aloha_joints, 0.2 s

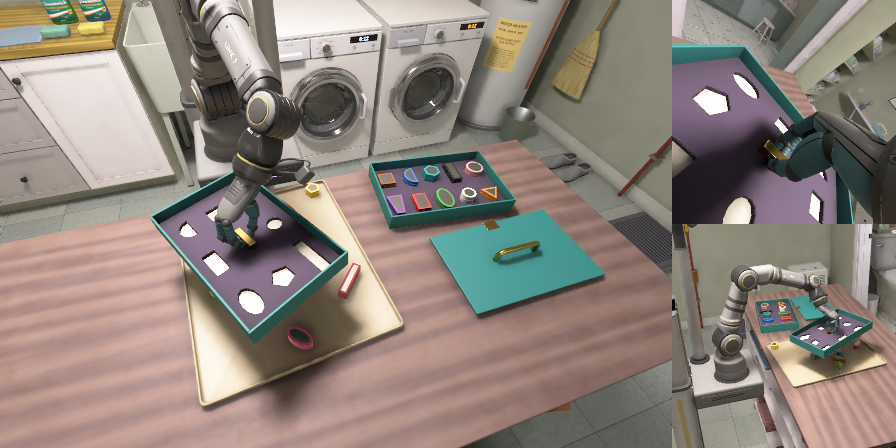R joints -14 15 -1 98 -41 63 93, 510 2 1013, 0 0 -100, 47 -88 0, 9, tips 13 27 104, 20 49 105, 6 49 105. Torso joints 524. Base. Camera 901 40 1478, -61 21 -76, 30 95 2
[-0.244, 0.254, -0.019, 1.715, -0.709, 1.097, 1.621, 0.12, 0.013, 0.027, 0.104, 0.020, 0.049, 0.105, 0.006, 0.049, 0.105, 0.524, 0.000, 0.000, 0.000]

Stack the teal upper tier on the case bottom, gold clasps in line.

[-0.314, 0.221, 0.034, 1.741, -0.711, 1.124, 1.633, 0.00, 0.014, 0.042, 0.100, 0.018, 0.043, 0.102, 0.005, 0.042, 0.102, 0.524, 0.000, 0.000, 0.000]
